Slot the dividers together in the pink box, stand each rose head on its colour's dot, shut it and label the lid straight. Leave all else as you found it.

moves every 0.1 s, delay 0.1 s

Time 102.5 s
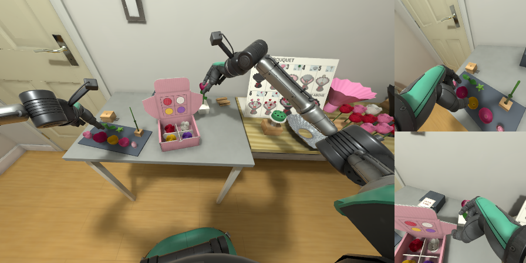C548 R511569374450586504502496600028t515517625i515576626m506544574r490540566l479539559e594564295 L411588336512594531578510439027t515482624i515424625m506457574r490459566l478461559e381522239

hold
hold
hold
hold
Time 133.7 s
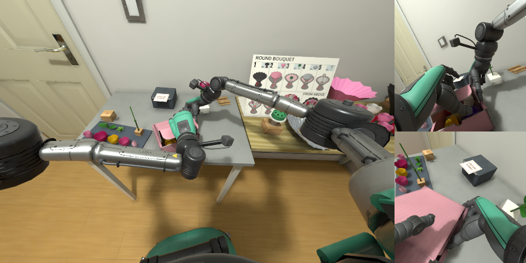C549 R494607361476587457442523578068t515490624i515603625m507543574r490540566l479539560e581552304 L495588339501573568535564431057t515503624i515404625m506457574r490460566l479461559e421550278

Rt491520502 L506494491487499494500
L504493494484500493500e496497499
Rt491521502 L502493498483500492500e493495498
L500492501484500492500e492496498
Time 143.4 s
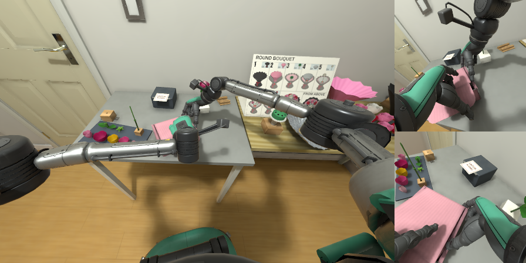C549 R494607360476587457442522578069t517489623i515602625m507543574r490540566l479539560e581552304 L497597334516592536544526414072t515512623i515394624m506457574r490460566l479461559e417557274

hold
hold
hold
hold
Rt496507500
hold
hold
Rt495508501
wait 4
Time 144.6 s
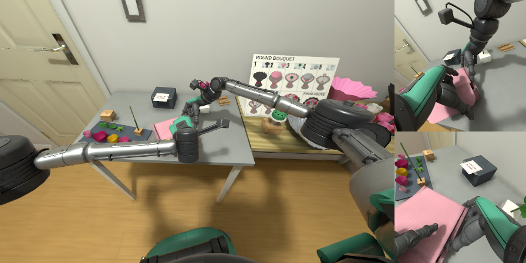C549 R494607360476587457442522578069t517489622i515602625m507543574r490540566l479539560e581552304 L497597334516592536544526414072t515512623i515394624m506457574r490460566l479461559e417557274

hold
Ri499496501
hold
hold
Ri499497500
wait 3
Ri500497501 Li501500500m500500506r500501502
Li503500500m499492527r500503515l501502509
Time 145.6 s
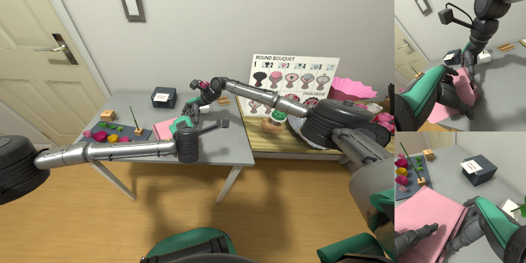C549 R494607360476587457442523578069t517489622i515602624m507543574r490540566l479539560e581552304 L497597334516592536544526414071t515512623i515394624m506457576r490460566l479461559e417557274

Ri500497501 Li505500500m498465546r498485544l500497531
Li505500500m498441541r495449553l496469547
Lm499447521r498437536l491441535
Lr498449510l492441510
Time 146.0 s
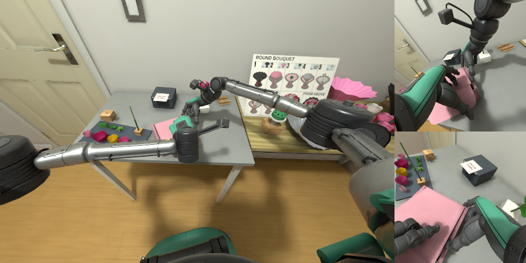C549 R494607360476587457442523578069t517489622i515602625m507543574r490540566l479539560e581552304 L497597334516592536544526414096t515512623i521395624m503404626r486418623l474432609e417557274

Rt494508502 Lm501489500r501477499l497465494
Lr501491499l501489495
Ll501494497
Ri500498501 Lt500501500
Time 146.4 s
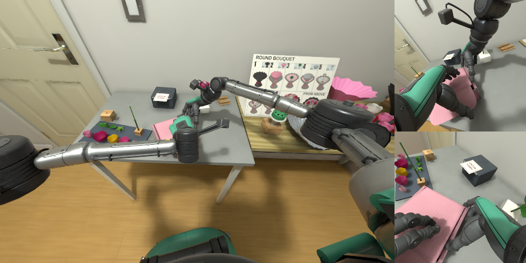C549 R494607360476587457442523578070t517488622i515601625m507543574r490540566l479539560e581552304 L497597334516592536544526414096t515511623i521395624m504393625r488394622l472398603e417557274

Rt494509501i501498500
Rt494508501
Ri501497501
Ri500496501
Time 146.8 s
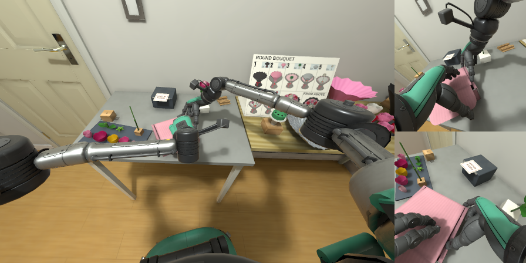C549 R494607360476587457442523578068t518489623i515602624m507543574r490540566l479539560e581552304 L497597334516592536544526414096t515512623i521395624m504393625r488393622l472397603e417558275

Ri500494502
Ri500492502
Ri500492502
Ri500491502
Ri500490502
hold
Ri501489502
hold
Ri501488502
hold
hold
hold
Ri500488502
hold
hold
hold
Ri500488502
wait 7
Ri500488502
hold
hold
hold
Rt493507501
hold
hold
Rt493508501
hold
hold
hold
hold
L500503501499498506500e509495505
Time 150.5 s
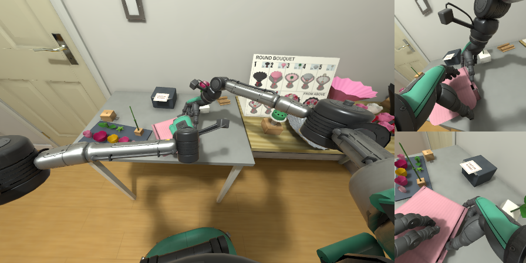C549 R494607361476587457442522578068t518488623i515599625m507543574r490540566l479539560e581552304 L497597334516592536544526414096t515512623i521395624m504393625r488393622l472397603e417557274

L500506502498497510500
L501508502499498509500
L500510501502499505500
Rt492508501 L498509503
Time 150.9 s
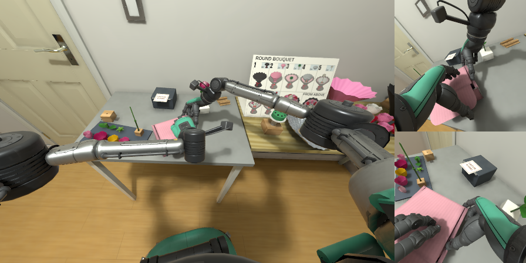C549 R494608361476587457442522578068t518488623i515599625m507543574r490540566l479539560e581553304 L497600334507593535544529415096t515512623i521395624m504393625r488393622l472397603e421557277

L497507505502500501500
L497502506502500501500
L497498507
L496496509501500501500
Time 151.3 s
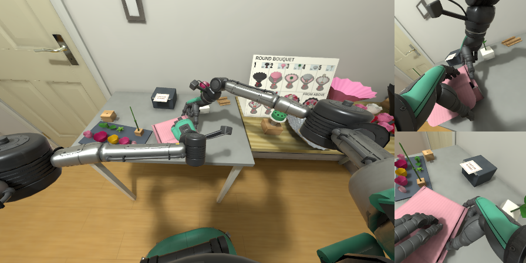C549 R494608361476587457442522578068t517488623i515599625m507543574r490540566l479539560e581553304 L496602336504592538543533416096t515515622i521395624m504393625r488393622l472397603e422558277

L495495509501500501500t500496502
L495495509
L495495509t499494502
L495495510t499493503
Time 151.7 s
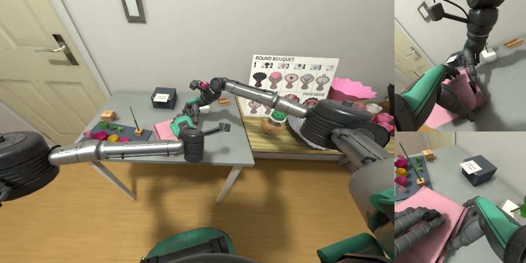C549 R494608361476587457442522578068t517488623i515599625m507543574r490540566l479539560e581553304 L494601339503592539543534416096t516516622i521395624m504393625r488393622l472397603e421556277

L495495510e498494502
L495496510t499491503e498494502
L496498510e498496501
L496498508t499492503
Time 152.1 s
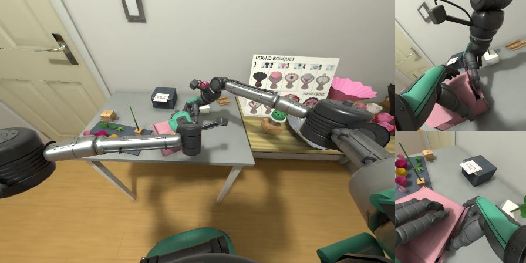C549 R494607361476587457442523578068t517488623i515599625m507543574r490540566l479539560e581552304 L493598342503592539543534416096t515514623i521395624m504393625r488393622l472397603e420554277

L497499506
Rt493508501i501489503
hold
Ri501488502
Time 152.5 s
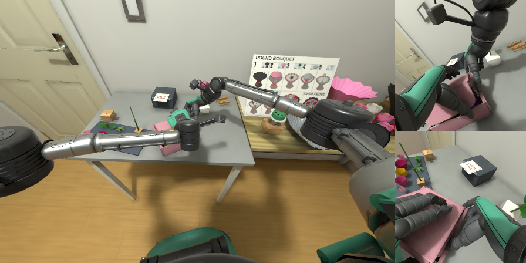C549 R494607361476587457442522578068t517488623i515599625m507543574r490540566l479539560e581552304 L492598344503592539543534416096t515510624i521395624m504393625r488393622l472397603e420554277

Ri501488502 Lt499497501
Ri500489502 Lt500498501
Lt500497501i500503501m500502500r500501500l500501501
L500500501501500500500t500499501i500512502m500507500r500507500l500505503
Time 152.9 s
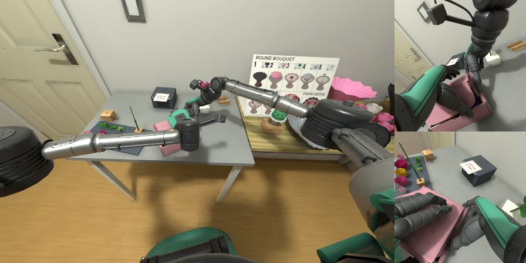C549 R494607361476587457442522578068t517488623i515599626m507543574r490540566l479539560e581552304 L492598344503592539543534416096t515510624i521395624m504393625r488393622l472397603e420554277

L500499501503500501500t500499500i500516502m500512500r500512500l500509505
L500499500504500502500t501500500i500507501m500511500r500511500l500508504
L500499499505500503500t501500500i500504500m500510500r500510500l500504502
Rt494508501 L500499500505500503500i500502500m500505500r500504500l500503501
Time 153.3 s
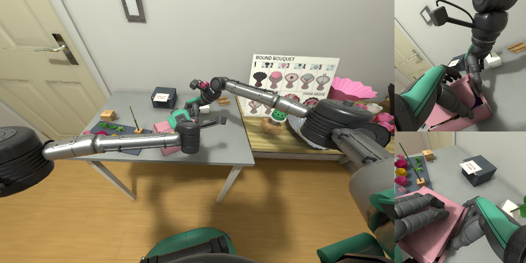C549 R494607361476587457442522578068t517488623i515599626m507543574r490540566l479539560e581552304 L492597344501590544542539418090t516512623i521408626m504407625r488407622l472406608e420554277

L501500500504500502500m500504500r500503500
L501500500504500502500t499490503i500499500m500499500r500503500l500503501
Ri501488502 L500500500505500502500t499485504i500501500m499500500
L500499500505499502500t500480504i500504501m500501500
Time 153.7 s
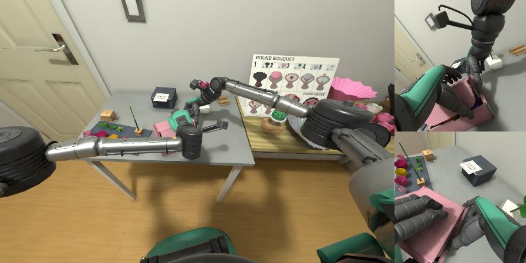C549 R494607361476587457442522578068t517488623i515599626m507543574r490540566l479539560e581552304 L492597344499587549541545420086t515510624i521409626m504409625r488411622l472409609e421554277

L500499500504499502500t500483503
L500500501503500502500t500487501i500504500m500502500l500501500
Lr500501500
hold
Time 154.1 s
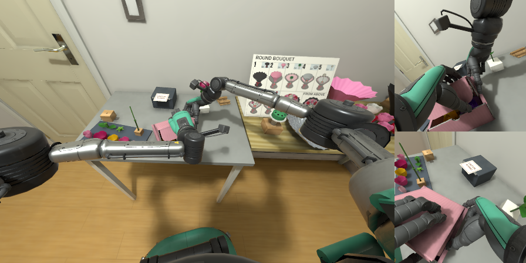C549 R494607361476587457442522578068t517489623i516599625m507543574r490540566l479539560e581552304 L492597344496585553540550423071t515499626i521414626m504411625r488412622l472411609e422555278

hold
Ri500488502
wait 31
Rt493508500
hold
Rt493508501
Rt494508501
hold
hold
hold
hold
hold
hold
hold
hold
hold
hold
hold
hold
hold
hold
hold
hold
hold
Ri501488502
hold
hold
hold
hold
hold
hold
hold
hold
L497500504500500500500
L496500506499501500500
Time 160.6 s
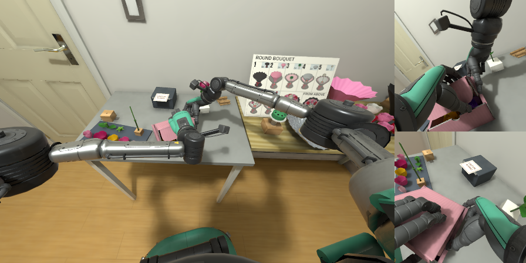C549 R494608361476587457442522578068t517488622i515599625m507543574r490540566l479539560e581553304 L492597344497585553540550423071t515499626i521415626m504411625r488413622l472411609e422555278

L495501507496501498500
L495503508493500496500e495496499
L495504508490499495500
Rt493508501 L496505507488499494500r500501500
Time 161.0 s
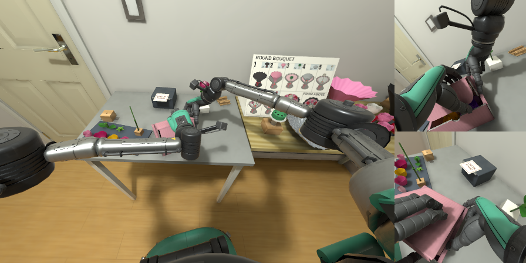C549 R494608361476587458442522579068t517489623i515600625m507543574r490540566l479539560e581552304 L491597345500588548540544420073t515501625i521414626m504411625r488412622l472411609e420554277

L497505505489500495500
L498506502492500496500t501490500i499506500m500505500l500502500
L499507501t501491500
Lm500506500r499503500
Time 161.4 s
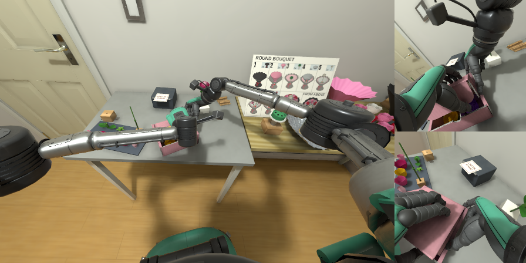C549 R494608361476587458442522579068t517489623i515600625m507543574r490540566l479539560e581553304 L491598346505593537543532415070t515497626i521413626m504410625r488411622l472411609e419554277

Lt500495500i500504500m500505500r499503500l500503500
L499503501498500499500t500500499i500499500m500503500r500502500
Rt492508501 Lr500502500
Li500499500
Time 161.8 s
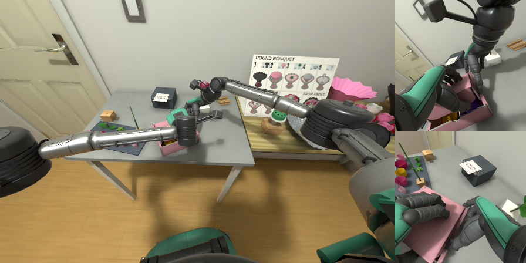C549 R494608361476587457442522579068t517488623i515600625m507543574r490540566l479539560e581552304 L491599346506593536543530415064t515494625i521417626m504413625r487414622l472415609e419554277

Lt500497500m500502500r500501500
Lm500501500
Lt500499500i500499499
Li500498499
Lt500500501i500498500
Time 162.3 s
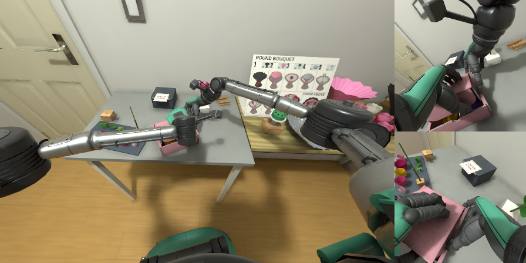C549 R494608361476587457442522579068t517488623i515599625m507543574r490540566l479539560e581552304 L491599346506593535543530415068t515498625i521416625m504413625r488414622l472416609e419554276

Lt500500501m500500501r499500500
Lt500499500i500499500
Lt500493500i500501500m500501500
Lt500492500i500502500
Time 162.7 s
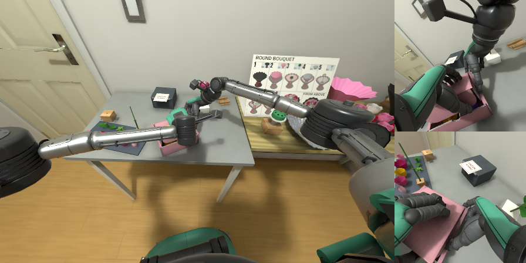C549 R494608361476587457442522579068t517489623i515599625m507543574r490540566l479539560e581552304 L491599346506593535543529415072t515501625i521414625m505413625r487414622l472416609e419554276

Lt500492500i500503500m499503499r501500500l500501500
Lt500493500i500503500m499504500l500502500
Lt500493500i500503500m499505500l500502500
Lr500501500l500502500
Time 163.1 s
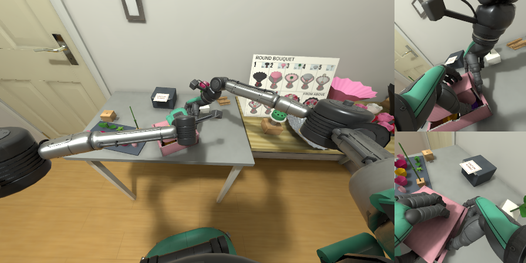C549 R494608361476587457442523579068t517489623i515600625m507543574r490540566l479539560e581552304 L491599346506593535543529415067t515497624i521416625m504413625r488414622l472417609e419554276

Lt500496500m500505500
Lt499498500i500501500m500504500
Lt499499500i500499500
Lt499500500
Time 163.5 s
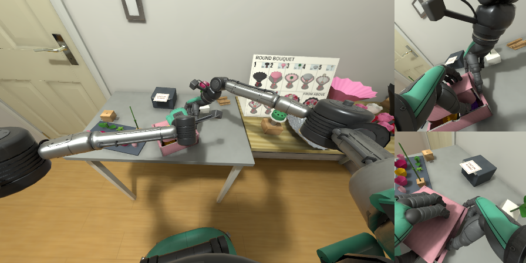C549 R494608361476587457442523579068t517489623i515599625m507543574r490540566l479539560e581552304 L490599346506593535543530415066t515496624i521417625m505413625r488414622l472419609e419554276

hold
Lt500499500
Lm499503500
Li500499500
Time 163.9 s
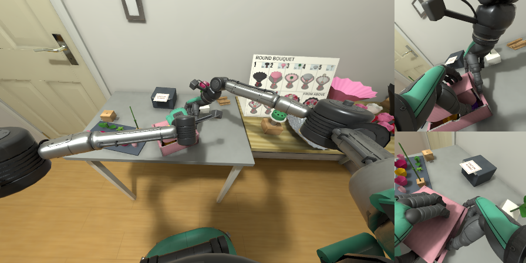C549 R494608361476587457442523579068t517489623i515599625m507543574r490540566l479539560e581552304 L490599346506593535543529415069t515499624i521416625m505413625r488414622l472419609e419554276

hold
Lt500498500m500503500
hold
hold
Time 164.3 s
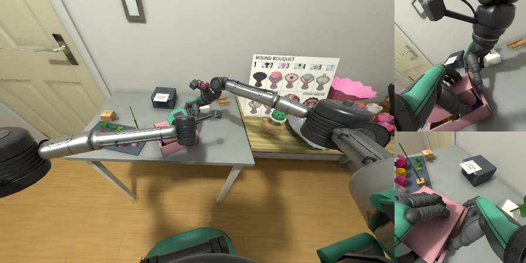C549 R494608361476587457442523579068t517489623i515599625m507543574r490540566l479539560e581552304 L490599346506593535543529415070t515500624i521416625m504413625r488414622l472419609e419554276

Rt492508501
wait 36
L500502499498500499500
L500503498496500498500
L501504497494500497500
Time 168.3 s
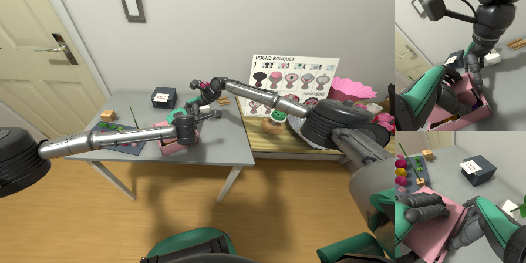C549 R494608361476587457442522579068t517488623i515599625m507543574r490540566l479539560e581552304 L490599346507594534543528414071t515500624i521416625m505413625r488414622l472419609e419554276

L502504496494500497500
L502504496493500497500
Ri500489502 L503504495492500496500r499500500
Rt492509501 L503504496492500496500e499499500
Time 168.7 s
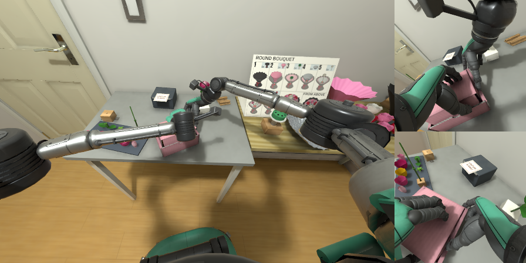C549 R494608361476587457442523578068t517488623i516598626m507543574r490540566l479539560e581553304 L491600344511596525544518412071t515499624i521416625m505411625r488413622l472419609e418555276

L503504496491500495500e499498500
L502504497490500495500i500496500m499500500r500497500l500490500
L501504498490500495500t500498500i500495500m499498500l501492500
L501504499491500496500
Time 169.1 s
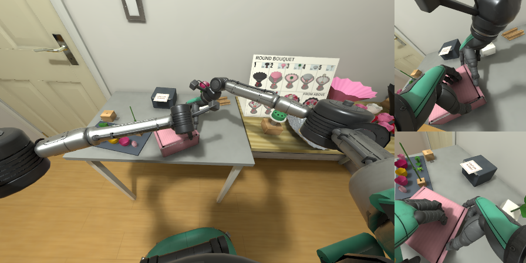C549 R494608361476587457442523578068t517488623i515598626m507543574r490540566l479539560e581553304 L492601342516598515545506411070t515497624i521413625m504411625r487412622l472412609e418554276

L500503500492500496500l500499499
L500503500
Ri499489502 Lm499503501
hold
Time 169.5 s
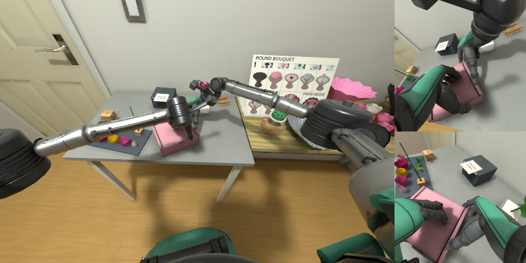C549 R494608361476587457442523578068t517488623i515598626m507543574r490540566l479539560e581553304 L493602342520598507545498411071t515496624i521411625m504408625r487410622l473413610e418555276

hold
Lm500504500
Lm500505500
R502506499
R501503500i500490502
R501499501 L501501500
R501495504i501489502 L501497500m499504501
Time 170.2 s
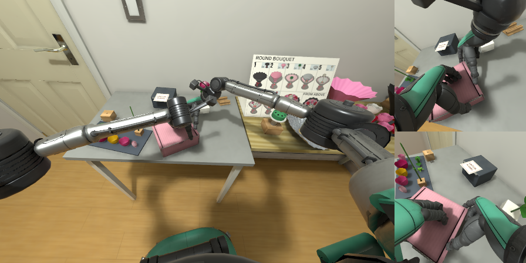C549 R494607360476587457442523578067t516488623i515598626m507543574r490540566l479539560e581552304 L492602342520598507545498411070t515496624i521411625m504410625r487410622l473412610e418555276

R501490506 L499492500r501500500
R503484508t501502501i501499500 L496487500m500499500
R505479507t505497501i500511498 L492483499m500498499
R507477507t505496501i499513498 L489481498m500497499
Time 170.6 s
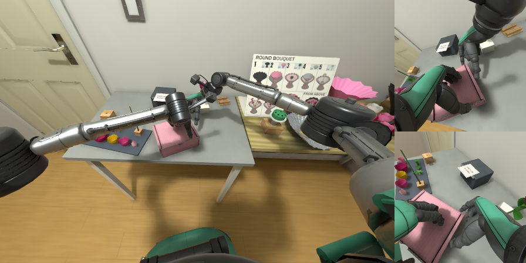C549 R495601363476587458442521578058t511494624i516592627m507543574r490540566l479539560e581550304 L491597341520598507545497411069t515496624i521411625m504413625r488410622l473412610e417553275

R507478506t504497500i500510498 L489481498m500498500
R506483505i500504499 L490484499
R504488503 L493489499
L496494499
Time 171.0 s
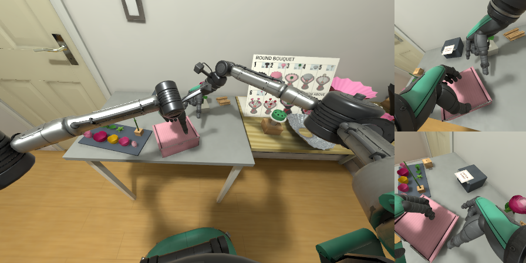C549 R498594365476588458442521578066t515492624i515602625m507543574r490540566l479539560e582548305 L487591340520598507545497411070t515496624i521411625m504411625r488410622l473412610e413551274

hold
hold
R500500500
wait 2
L501499499
Le500496501
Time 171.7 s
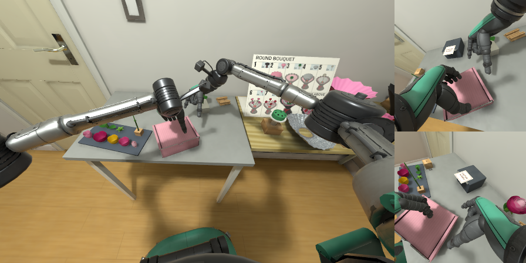C549 R498594365476587458442521578066t515492624i515602625m507543574r490540566l479539560e582548305 L487590340520598507545497411070t515496624i521411625m504411625r488410622l473412610e413551274

hold
hold
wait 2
Lt500503501i499496501m500510497r500504500
Lt500509501i497494501m501527486r500523494l501510501
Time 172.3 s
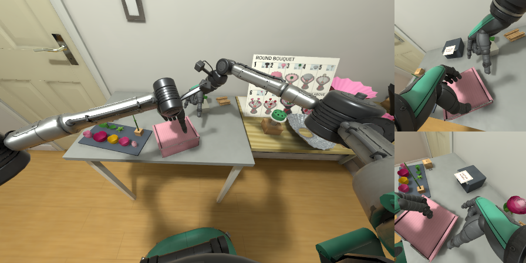C549 R498594365476587458442521578066t515492624i515602625m507543574r490540566l479539560e582548305 L487590340520598507545497411070t515496624i521411625m504411625r488410622l473412610e413550274

Lt500510500i495488499m502542465r501545472l505537493
Lt500512498i495488497m502532459r502542454l507549468
Li497492498m502516469r502523454l503533451
Li499496499m501504486r501506477l501509460
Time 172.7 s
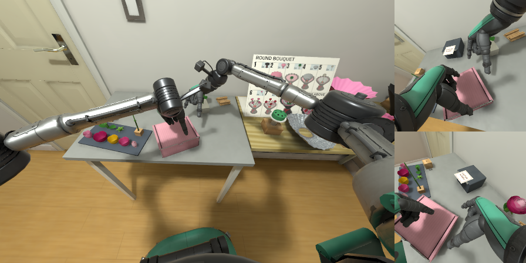C549 R498594365476587458442521578066t515492624i515602625m507543574r490540566l479539560e582548305 L487590340520598507545497411068t515509624i516397624m506454586r489458584l479460590e413550274

Lm500502493l499497483
Lt500501500m500500495r500500498l501500496
Rt500505500i500496500 L497499497499502500500t500491501i500504501m500500497r500499496l500500497
Rt500511500i500490500 L492497491499505500500t500485502i500509502
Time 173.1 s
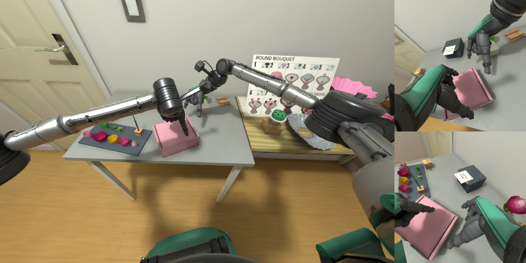C549 R498594365476587458442521578066t515492624i515602625m507543574r490540566l479539560e582548305 L487590340520598507545497411071t515512623i515394624m506457575r490461570l479461562e413550274

Rt500512500i500488500 L486494484500510501500t500485501i500512501l500499498
Rt500511500i500489500 L481491478501515502500t500489500i500508500
Rt500512500i500488500 L478489475501518503500t500490500i500505499
Rt500513500i500488500 L479488477502519503500t500488500i500507499
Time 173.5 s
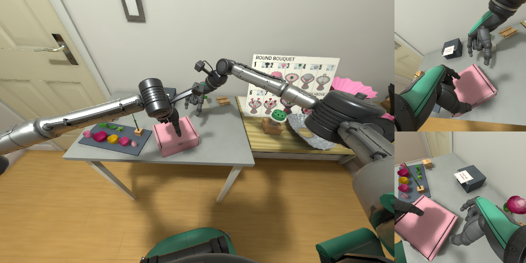C549 R498594365476587458442521578046t515504624i515588625m507543574r490540566l479539560e582548305 L482588334519598504533498406048t515495625i515409626m506456574r490460566l479461560e405549269

R498500500501500500500t500511500i500488500e501496500 L481488480502520503500t500488500i500509500
R493500501504501501500t500510500i500488500 L482488484501520503500t500490500i500510500
R488498501509503501500t500509500i500488500 L483487488500520503500t500491500i500511500
R485499501513505501500t500509500i500495500 L484488491500520503500t500492500i500511500e482488480
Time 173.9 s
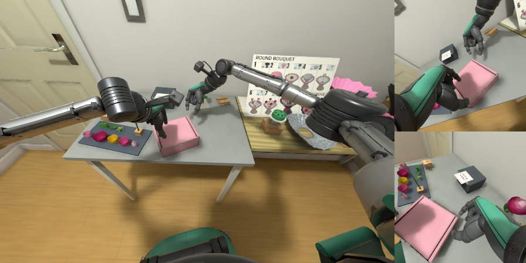C549 R496594366475588460442519579025t515518625i515573626m507543574r490540566l479539560e582547305 L474583326515599502506501400029t515482625i515418626m506456574r490460566l479461560e393546259

R485499500516506502500t500500499i500497500 L485488493500521503500t500491500i500513500
R487499500517506502500t501510498i502487497m500500499r500500499l500500499 L485489495500520503500t500490500i500513500
R489500499517506502500t500503500i500498500m499500500r500500501l501500500 L486489497500520502500t500496499i500505499r500500499
R489500500517506502500t500508499i500493498m500500499r500500499l500500499 L487491498500520502500t500500499i500503499
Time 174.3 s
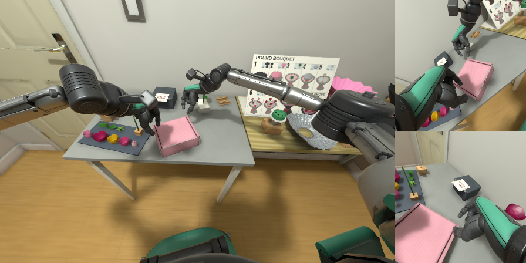C549 R491594367471594481448501585013t515526624i516564625m507543574r490540566l479539559e585547304 L467579323511599499477501403011t515471625i515433626m506456574r490460566l479461560e387542251

R488501500517505502500t499499501i498506501m500500501r500500501l500500501 L488492498501521502500t500500499i500503499
R487502502518505502500i499504501 L488491499502520502500t500494499i500508499m500500499l500500499
R486503503518505501500 L488491500501520503500t501488497i502512497m500500497r500500497l500500497
R484504505518504501500 L488491502501520503500t500502501i500499501m499500500r500500501l500500501
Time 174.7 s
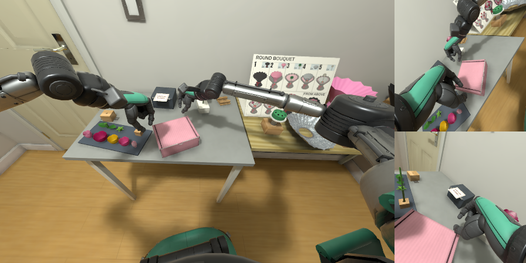C549 R486594368468594507455479587009t515530624i515564625m507544574r490540566l478539560e587549302 L462575322507600498451501413006t515469624i516439625m506456574r490460566l479461559e384540246

R484505507518504502500e490519499 L487491504500521503500t500503501i500497501m500500501r500500501l500500501
R485506506519505503500e488523497 L484491505500521503500t500499500i500501500m501500500r500500501l501500500
R485506507519506503500 L483490506500520503500t499500501i499498501m500500501r500500501l501500500
R484507509518506503500 L483490507501517503500t500501501i499497501
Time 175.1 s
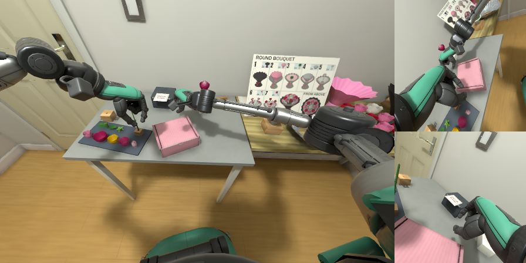C549 R479596372467589532462456581010t515529624i515565626m507544575r490540566l478539560e583557302 L456571323502600497428499430002t515466624i516442625m506456574r490460566l479461559e384540246

R481508513518506502500 L485492507501514502500l500500501
R478509518518507502500 L488494505501511502500t500501500
R476508520517507502500e463523498 L492497503500507501500
R479506519515507501500
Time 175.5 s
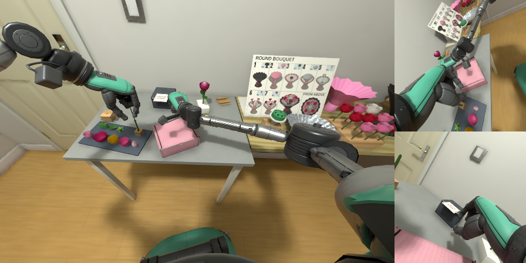C549 R472599378468577555470436571010t515529624i515565626m507544575r490540566l478539560e573569300 L450569326498600498415497447004t515467625i516439626m506456575r490460567l479461560e385539248

R484503516512506500500
R491501511509505500500
R496500506506503500500
hold
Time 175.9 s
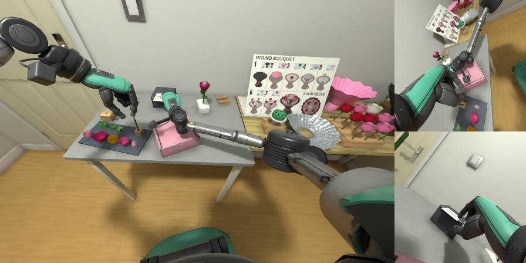C549 R465600385473565571477424561010t515529624i515565626m507544575r490540566l478539560e560574299 L449568326498600498414497449004t515467624i516439626m506456575r490460567l479461560e385539249

hold
hold
R499501507
R497503514
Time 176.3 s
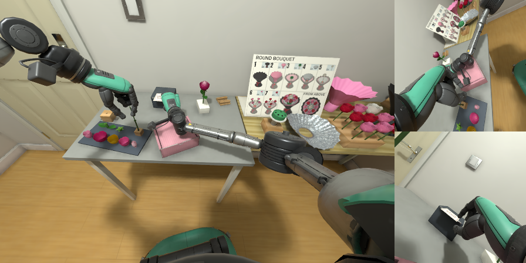C549 R465600385473564572477423560010t515529624i515565626m507544575r490540566l478539560e560574299 L449568326497600498414497449004t515467624i516439626m506456575r490460567l479461560e385539249

R496502516
R496502514500501500500
R496500512
R497500511
